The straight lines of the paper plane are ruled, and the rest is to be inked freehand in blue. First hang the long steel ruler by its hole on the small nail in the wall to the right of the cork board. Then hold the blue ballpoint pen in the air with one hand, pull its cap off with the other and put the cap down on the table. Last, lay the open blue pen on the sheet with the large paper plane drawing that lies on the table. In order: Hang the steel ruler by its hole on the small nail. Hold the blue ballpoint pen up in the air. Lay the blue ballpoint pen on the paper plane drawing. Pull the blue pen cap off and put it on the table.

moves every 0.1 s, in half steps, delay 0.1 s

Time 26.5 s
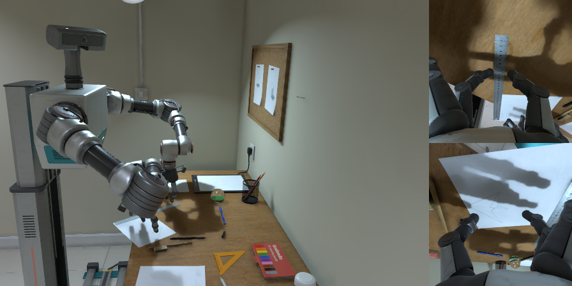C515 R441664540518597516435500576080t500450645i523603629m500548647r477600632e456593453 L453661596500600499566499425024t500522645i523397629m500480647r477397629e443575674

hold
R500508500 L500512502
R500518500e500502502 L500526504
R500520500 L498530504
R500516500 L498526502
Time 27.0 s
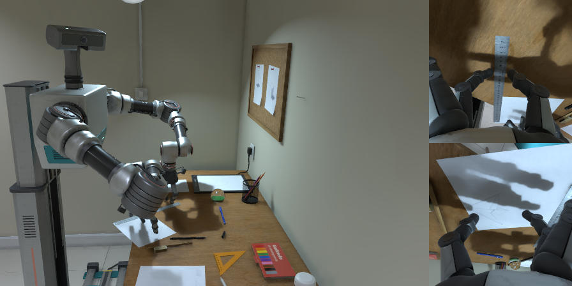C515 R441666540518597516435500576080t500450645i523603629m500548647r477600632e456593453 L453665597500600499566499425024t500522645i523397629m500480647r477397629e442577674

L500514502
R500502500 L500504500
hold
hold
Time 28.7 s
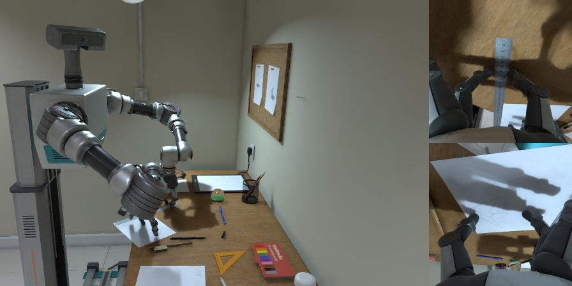C515 R440668540518597516435500576080t500450645i523603629m500548647r477600632e456594453 L453669597501600499566499425024t500522645i523397629m500480646r477397629e442579674

R500506500 L500504500t500494500m500505500
R500506500
R500504500 Lt500494500m500505500
R500504500 Lt500494500m500505500
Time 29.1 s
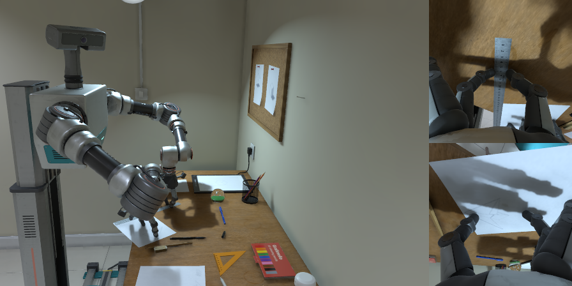C515 R440669540518597516435500576080t500450645i523603629m500548647r477600632e456595453 L453669597501600499566499425016t500518645i523397629m500484646r477397629e442579674

Lt500494499m500505500
R500504500 Lt500494499m500505500
Lt500494500m500505500
Rm500501500 Lt500497499m500504499
Lt500491496i500504504m500513494r500504504
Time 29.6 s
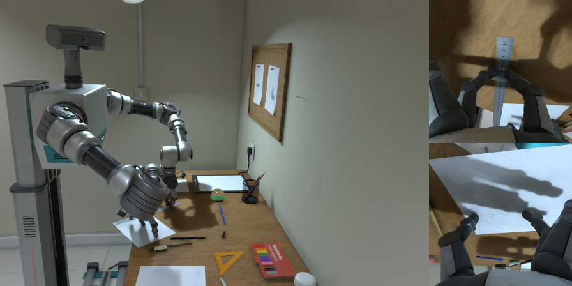C515 R440669540518597516435500576080t500450645i523603629m500547647r477600632e456595453 L453669597501600499566499425008t500514646i523397629m500489647r477397629e442579674

R502504502 Lt500485493i500506505m500521489r500506505
R507504516500492500500 Lt500483492i500506505m500524487r500506505
R516502531500482500500 Li500506505r500506505
R520500541500476500500 Li500506505r500506505
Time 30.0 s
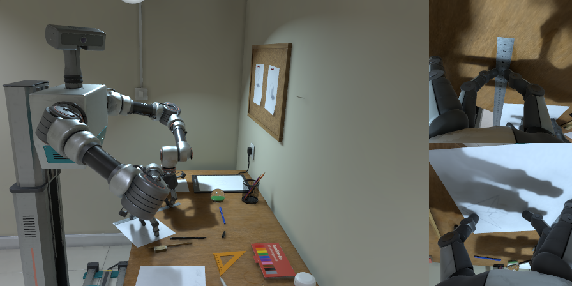C515 R441669542517597517431500573080t500450645i523603629m500547646r477600632e456595454 L453669597501600499566499425007t500514645i523403634m500489647r477403634e442579674

R522498545500474500500m500502501 Li500506505r500506505
R522498545500474500500 Li500506504r500506504
R524498541500474500500m500499500
R526500539500472500500 Li500503502r500503502
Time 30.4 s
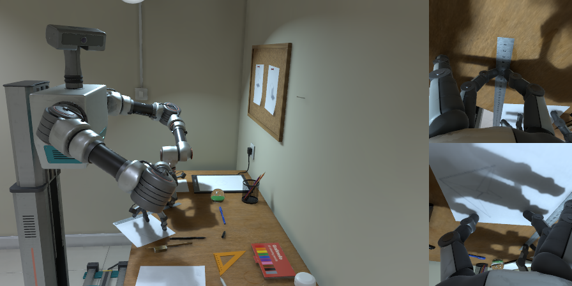C515 R447668552513597520417500556081t500450645i523603629m500549647r477600632e461593463 L453669597501600499566499425007t500514645i523411640m500489647r477411640e442579674

R528504537500472500500 Li500504502r500504502
R532506533500474500500
R535506526502474498500
R539506518502472498500 Li500504502r500504502
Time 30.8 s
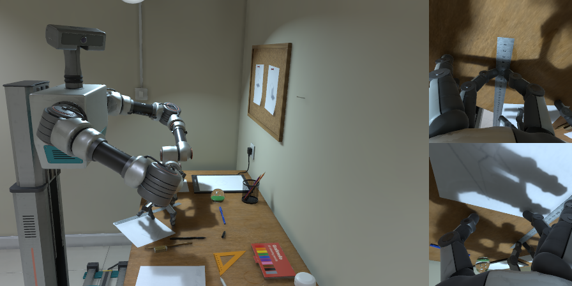C515 R452669559509597522409500540081t500450645i523603629m500549646r477600632e464591467 L453669597501600499566499425007t500514645i523415642m500489647r477415642e442579674

R541504512500472500500 Li500505502r500505502
R544502508500474500500
R546502506500474500500t500504500i500499501m500492500r500502498 Li500504502r500504502
R548502502500474500500t500511500i500494505m500483500r500499500
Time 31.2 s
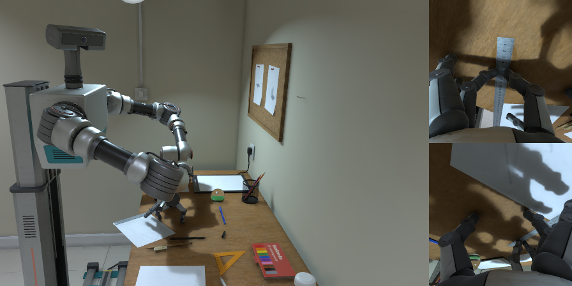C515 R462669562504597524402500518079t500451645i523603629m500548646r477600632e465588469 L453669597501600499566499425007t500514645i523420644m500489647r477420644e442579674

R550502500500474500500t500514499m500478498r500496503
R552504500500474500500t500507500i500494505m500488499r500494504
R550506498500474500500t500492500i500504497m500511500r500503497
R546506496500476500500t500485500m500518501r500507494
